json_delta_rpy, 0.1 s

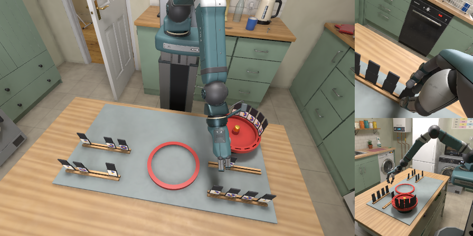R 678 267 964, 1 30 -95, 100 -1 0, 18, tips 15 30 125, 21 63 125, 4 63 126. Base. Camera 1002 129 1479, -69 -7 -72, -15 99 5

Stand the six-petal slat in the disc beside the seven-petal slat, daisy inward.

{"arm": {"position": {"x": 16.6, "y": -3.9, "z": -6.3}, "rotation": {"roll": -0.6, "pitch": 0.4, "yaw": 0.0}}}
